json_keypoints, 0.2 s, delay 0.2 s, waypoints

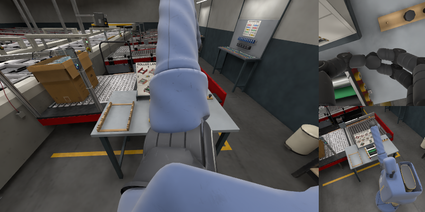R 101 -1064 162, -1 -1 -100, -100 3 1, 17, tips 0 -21 157, 15 18 160, -15 19 160. Base. Head -74 37. Camera 75 -94 654, 22 -77 -60, -96 -28 0
{"arm": {"points": [101.7, -1062.3, 281.8, 119.7, -1064.2, 161.7, 82.2, -1063.1, 161.9], "thumb": [0.0, -21.3, 157.2], "index": [15.2, 18.0, 159.8], "middle": [-15.2, 19.3, 160.0]}, "base": [0.0, 0.0, 0.000], "head": [-1.288, 0.640]}

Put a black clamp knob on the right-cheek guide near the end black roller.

{"arm": {"points": [138.8, -1016.9, 289.6, 149.6, -1012.2, 169.7, 127.5, -1019.9, 169.6], "thumb": [0.0, -5.9, 149.6], "index": [15.2, 4.0, 152.3], "middle": [-15.2, 3.9, 152.4]}, "base": [0.3, -0.2, 0.000], "head": [-1.275, 0.642]}
